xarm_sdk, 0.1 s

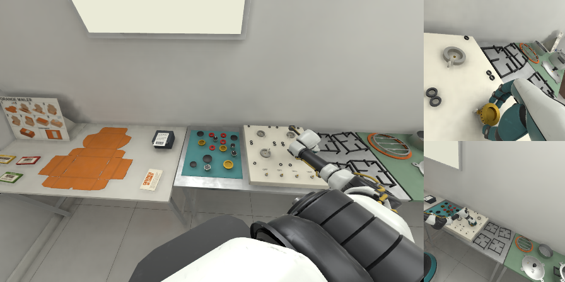R 277 -726 84, 3 0 -100, 1 -100 0, 39, tips 14 18 124, 24 73 125, 6 71 125, -10 43 56, -22 42 51. Base. Head -26 49. Camera 60 -41 760, 59 -28 -75, -44 -90 0
arm.set_servo_cartesian([277.2, -725.9, 84.2, -179.9, -1.5, 0.5])
arm.set_gripper_position(343)
arm.move_thumb(14.4, 18.4, 124.3)
arm.move_index(23.8, 72.9, 125.5)
arm.move_middle(5.8, 71.3, 124.6)
arm.move_ring(-9.9, 43.0, 55.9)
arm.move_little(-21.9, 42.0, 50.7)
base.move(0.0, 0.0, 0.0)
head.move(-25.8, 48.8)

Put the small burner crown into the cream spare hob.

arm.set_servo_cartesian([277.3, -725.2, 85.1, -179.8, -1.5, 0.5])
arm.set_gripper_position(589)
arm.move_thumb(14.9, 2.4, 123.9)
arm.move_index(23.8, 90.5, 125.0)
arm.move_middle(5.8, 89.9, 125.0)
arm.move_ring(-9.9, 41.5, 59.8)
arm.move_little(-21.4, 40.5, 53.7)
